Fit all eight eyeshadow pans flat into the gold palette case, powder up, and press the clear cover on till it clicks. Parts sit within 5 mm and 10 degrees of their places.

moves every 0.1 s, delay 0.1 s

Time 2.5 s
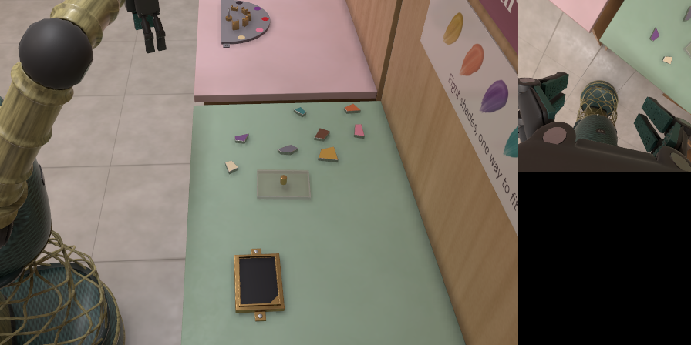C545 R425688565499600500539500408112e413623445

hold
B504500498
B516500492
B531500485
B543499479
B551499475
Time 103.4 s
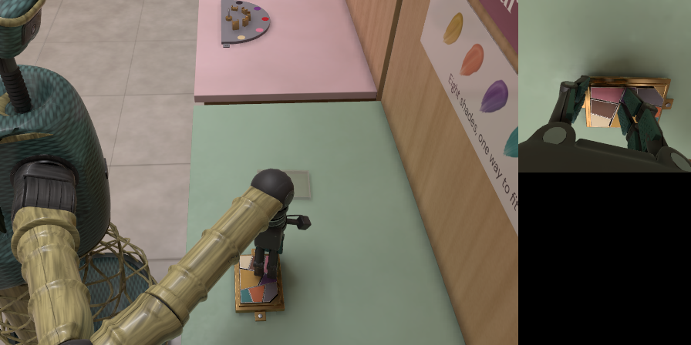C545 R505751435500600500479500402060e429700341

hold
hold
hold
R500495501
R500488501500499500500
R500481504500497500500
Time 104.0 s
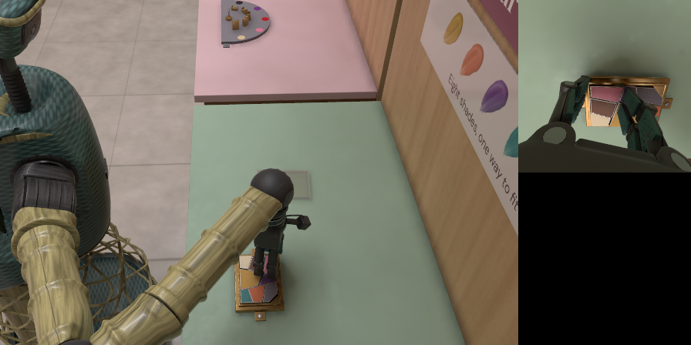C545 R505749435500600500479500402060e429699341

R501477508500495500500
R503479516500488500500
R504485527500480500500e515475516
R506494538500472500500e523472523
R508498547500465500500e529470529
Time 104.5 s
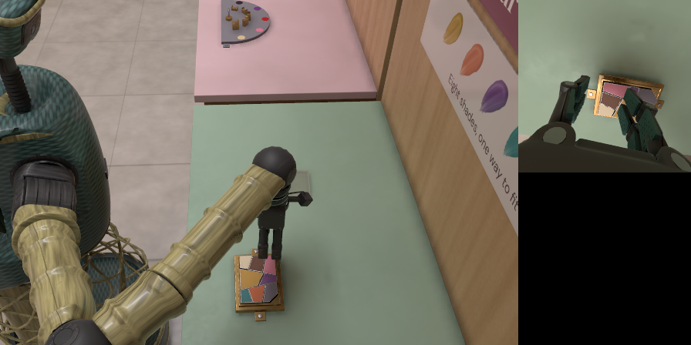C545 R505740442500600500498500400060e433690346

R509499551500462500500e531471533
R509499553500460499500e532474536
R508500553501460499500e533479537
R508500553501460500500e533483537
R509500553501459500500e533487539
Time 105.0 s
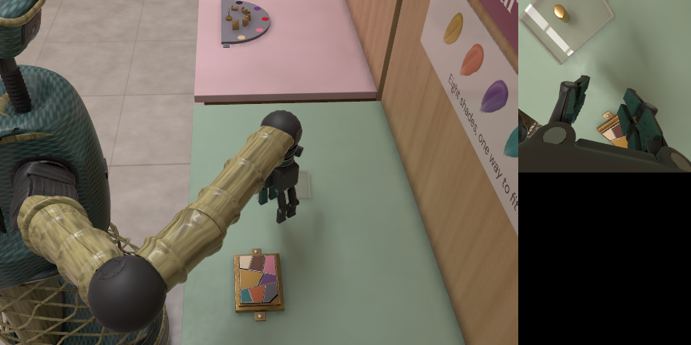C545 R510740472500600499570500429059e454673370

R509500553501460500500e532490540
R508501548501464500500e529494537
R507504541501468500500e525498532
R506508531501476499500e519501524
R504511521501484499500e513503516
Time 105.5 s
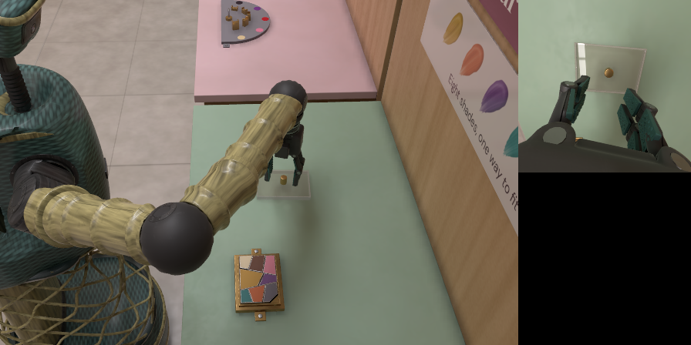C545 R514741498499600500599501489059e469669389

R502509510501492499500e507504507
R501505503500497500500
R500502500
hold
hold
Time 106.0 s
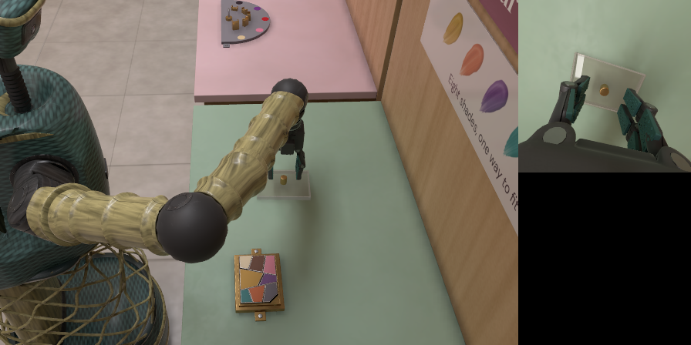C545 R515745502499600500600501500060e471670392

hold
hold
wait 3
R500505501
R499510501
R499511500
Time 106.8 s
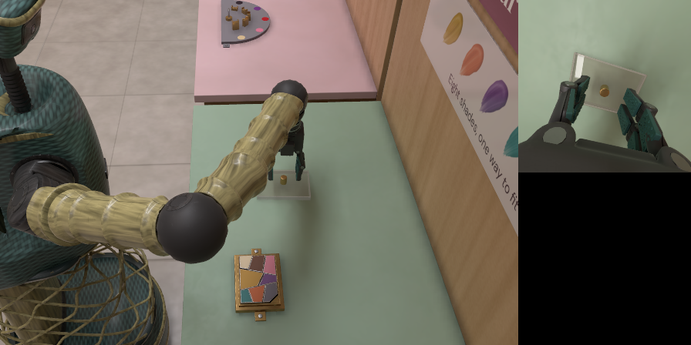C545 R515747502499600500600501500059e471671392

R500510500
R500509501500501500500
R500509501
R500508500
R499506500
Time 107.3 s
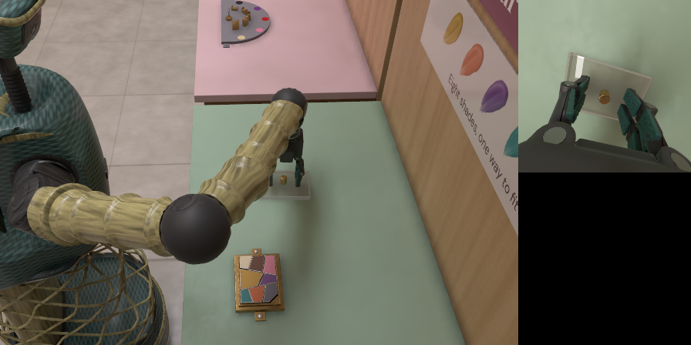C545 R515752502499600500600501499059e472672392

hold
hold
hold
R500500500500500499460
R500500500500500499460e501504498
R500500501500500500460e501504498
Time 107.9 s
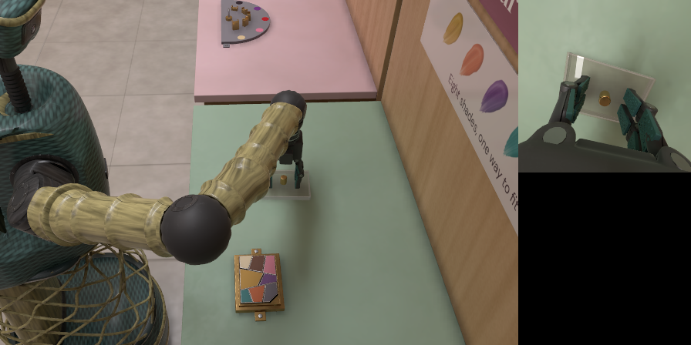C545 R515753502500600500600500499053e472673392

R500500500500500500460
R500500500500500500479
hold
hold
hold
R499494501
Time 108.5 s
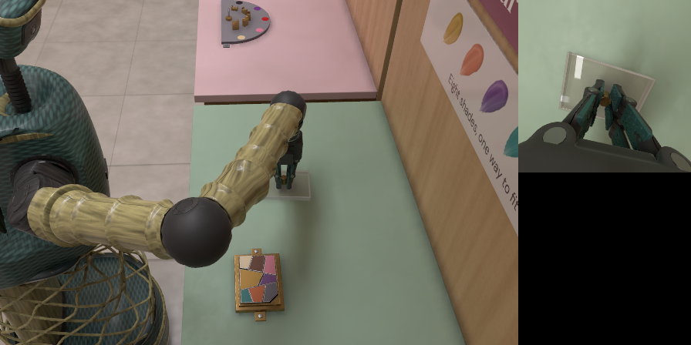C545 R515753502500600500600500499014e472673391

R499488501
R500478500
R499471498500501500500
R498472492500505500500e491493492
R496477484500510500500e488497485
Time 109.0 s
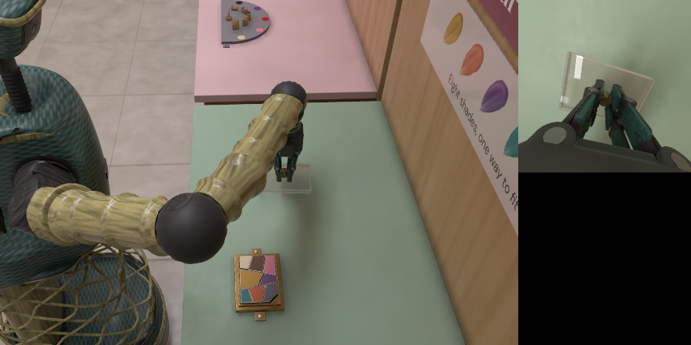C545 R515743502500600500600500498014e469669390

R494487471500516501500e482501475
R491495460500522501500e476505467
R488498452500527500500e470509460
R487499447500530500500e467514457
R487500445499532500500e466519456
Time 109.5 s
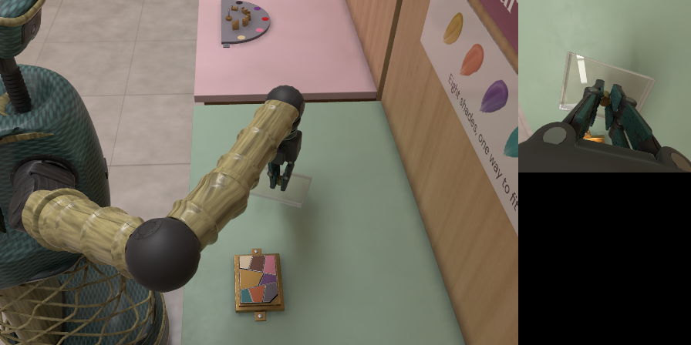C545 R511738484500600501594500465014e459671376

R487500445499532501500
R487500445499531501500
R487499444499531500500
R488500445499531500500e466538463
R488501446499531501500e469544466
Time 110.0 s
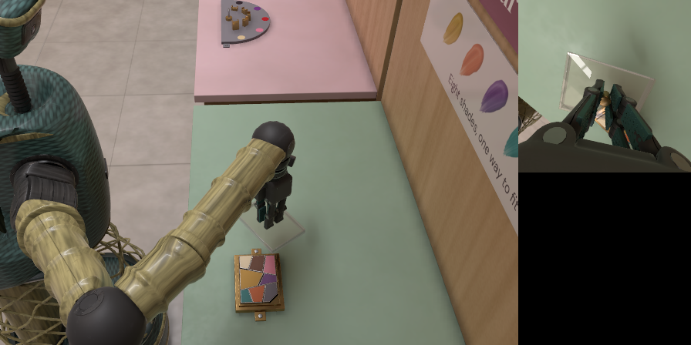C545 R505738453500600501557501418014e439685352

R489505450499529501500
R490508457499525500500
R492513468499519500500e482540483
R495515479499513501500e491533490
R497513489499507501500
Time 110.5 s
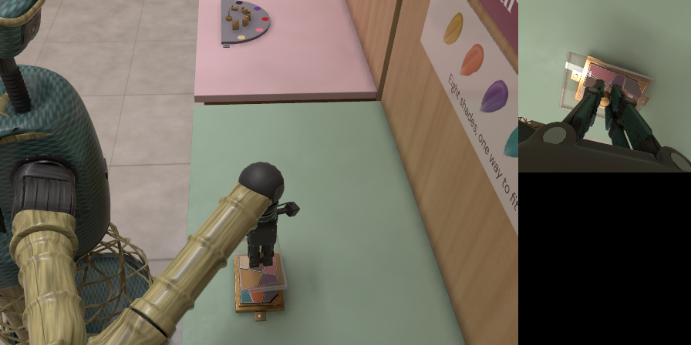C545 R499741428501600501511501401014e424710337

R499508496
hold
R500500501
hold
hold
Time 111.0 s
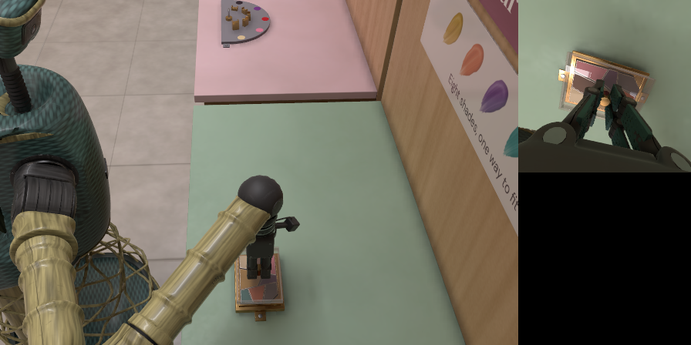C545 R499746425500600500505500400014e423715335

hold
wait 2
R499501501
R499502501
R499503501
R500503501
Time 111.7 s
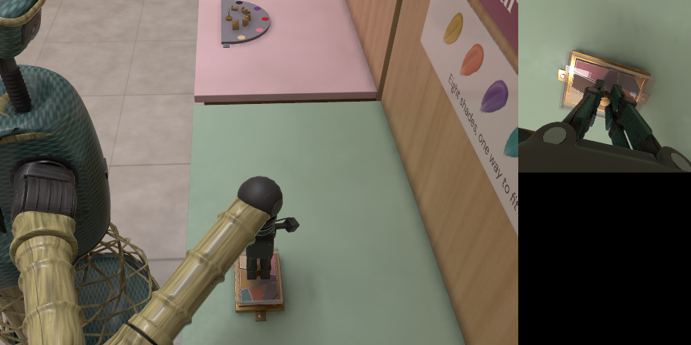C545 R499746425500600500505501400014e423716335

R500503500
R500503500
R499503501
R499503501
R500503501
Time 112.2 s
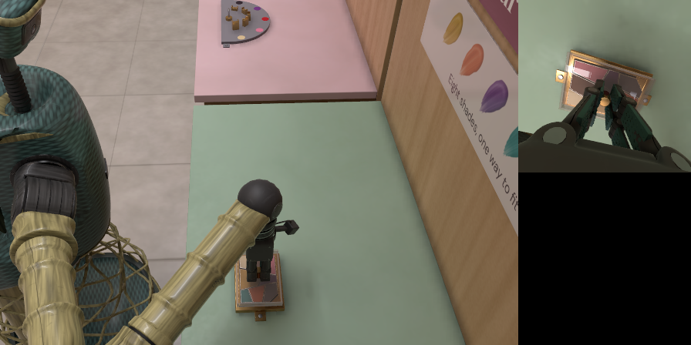C545 R498748425500600500505500400014e423716335

R500503501
R500503501
R499503501
R499505501
R499507500
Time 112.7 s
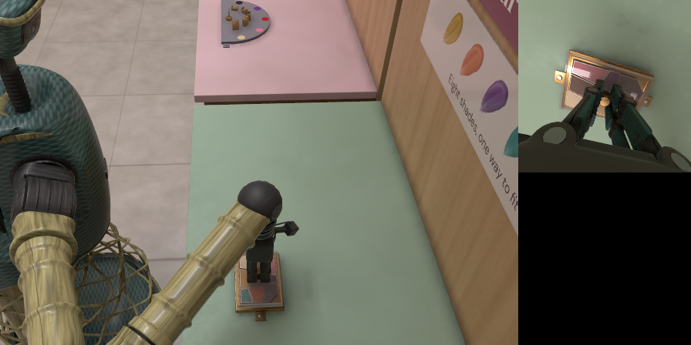C545 R499749425500600500505500400014e423717335

R499509500
R500510501
hold
R499509501
hold
hold
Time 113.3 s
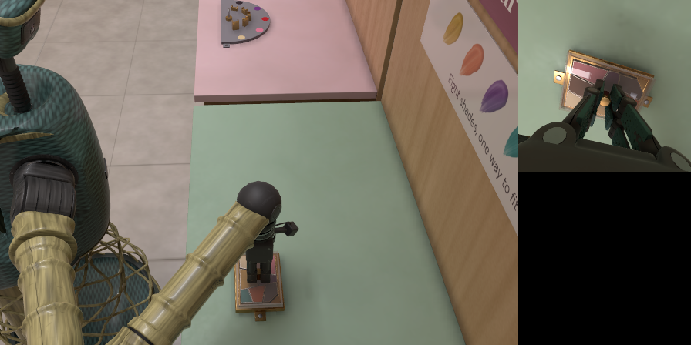C545 R499750425501600500505500400014e422717335

R499506501
R499503501
R499500501
R499498501
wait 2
R499498501500500500526
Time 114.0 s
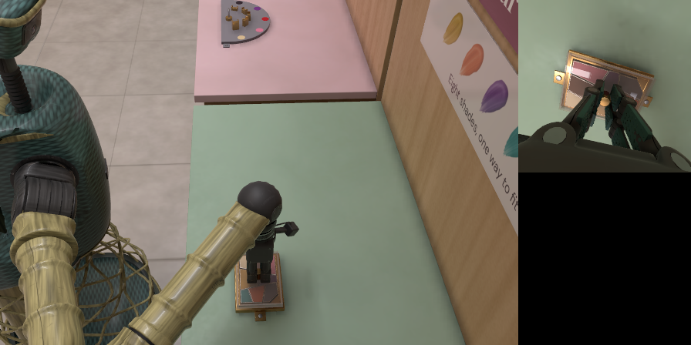C545 R499750425500600500505500400014e422717335

hold
hold
hold
R500498500
R500493501
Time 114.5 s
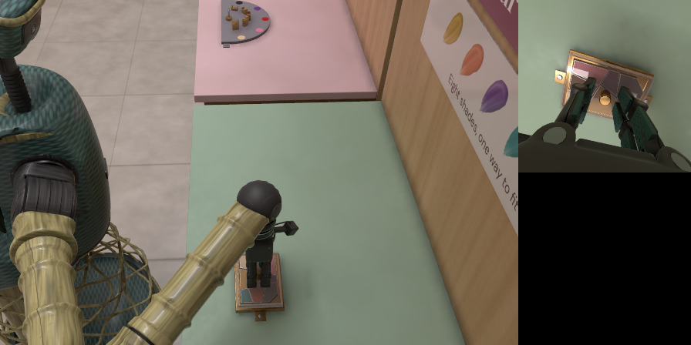C545 R498749425500600500505500400040e422717335

R500485501
R500476501
R496467501
R490459503
R482456506e501486503
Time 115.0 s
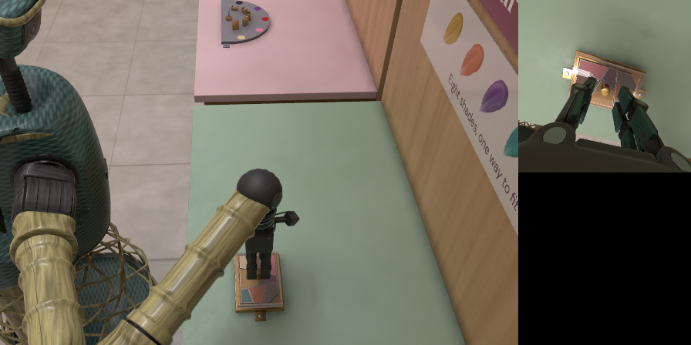C545 R497737425500600501505501400040e423711336

R473454508e502491503
R469458509e500493501
R470467508e499493501
R475475507e500495501
R483485505e501498501
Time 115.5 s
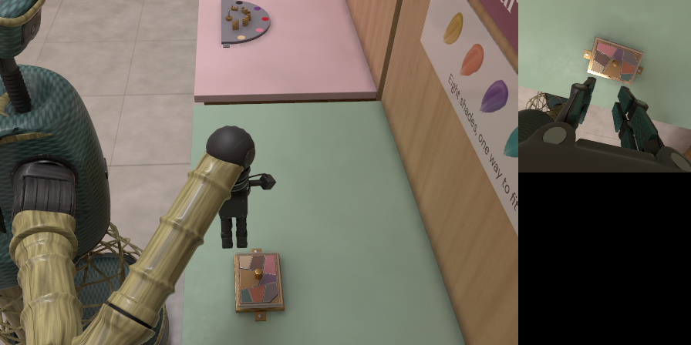C545 R484716428501600500505500400040e423707336

R491494503e502500501
R497498501
hold
hold
hold
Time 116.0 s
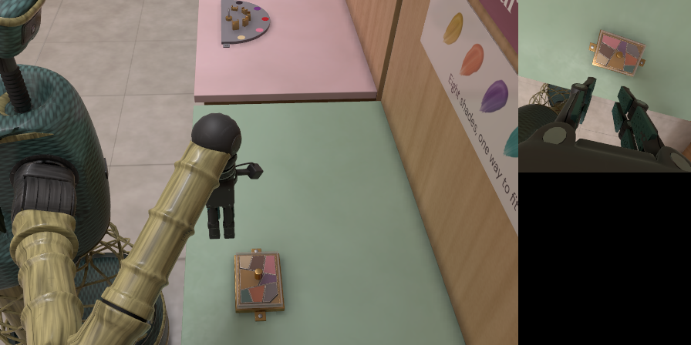C545 R479712430500600500505500400040e423707337

hold
R499500501
hold
hold
hold
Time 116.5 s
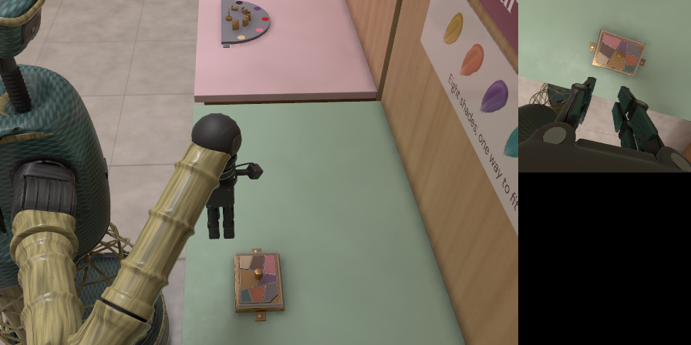C545 R479712430500600500505500400040e423707337

hold
hold
hold
hold
hold
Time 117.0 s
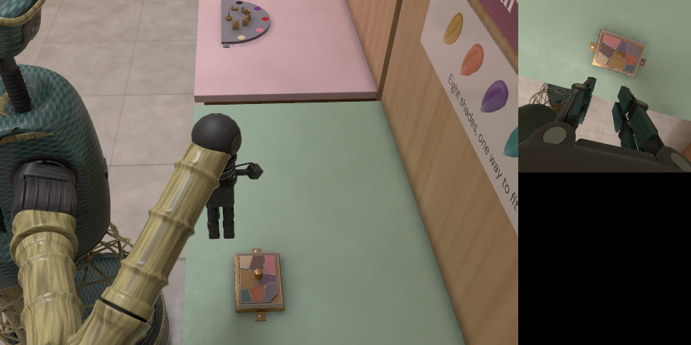C545 R479712430500600500505500400040e423707337

done
